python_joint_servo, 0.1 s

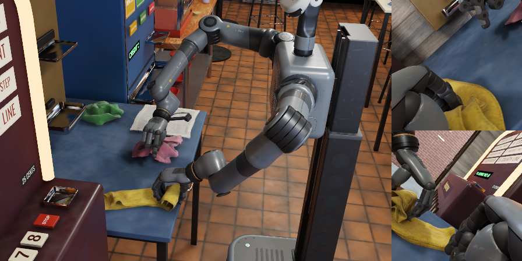R joints 92 41 -106 88 -143 -17 -124, 524 122 841, 12 51 -85, 18 83 53, 0, tips 24 44 81, 23 47 124, 6 44 75, -13 40 67. L joints 67 101 -120 129 -36 -31 125, 453 269 785, 25 -4 -97, -95 20 -26, 44, tips 16 -1 123, 25 -60 125, 6 -62 124, -14 -64 121. Torso joints 573. Base. Camera 280 1497 1705, 6 -87 -48, -100 -9 3
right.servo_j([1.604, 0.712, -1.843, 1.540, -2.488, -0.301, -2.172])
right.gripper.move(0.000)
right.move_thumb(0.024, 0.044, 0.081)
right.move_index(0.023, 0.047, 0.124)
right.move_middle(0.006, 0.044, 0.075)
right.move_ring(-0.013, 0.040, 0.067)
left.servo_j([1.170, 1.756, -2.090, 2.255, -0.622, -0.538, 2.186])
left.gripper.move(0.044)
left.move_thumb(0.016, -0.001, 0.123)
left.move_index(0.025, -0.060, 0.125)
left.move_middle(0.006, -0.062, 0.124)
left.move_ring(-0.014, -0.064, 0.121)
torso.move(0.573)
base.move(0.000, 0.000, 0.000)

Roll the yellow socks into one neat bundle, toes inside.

right.servo_j([1.607, 0.702, -1.848, 1.527, -2.490, -0.307, -2.162])
right.move_thumb(0.024, 0.044, 0.080)
right.move_index(0.023, 0.048, 0.124)
right.move_ring(-0.013, 0.041, 0.067)
left.servo_j([1.117, 1.724, -2.065, 2.209, -0.771, -0.592, 2.315])
left.gripper.move(0.026)
left.move_thumb(0.017, -0.005, 0.124)
left.move_index(0.025, -0.055, 0.125)
left.move_middle(0.006, -0.057, 0.124)
left.move_ring(-0.013, -0.058, 0.121)
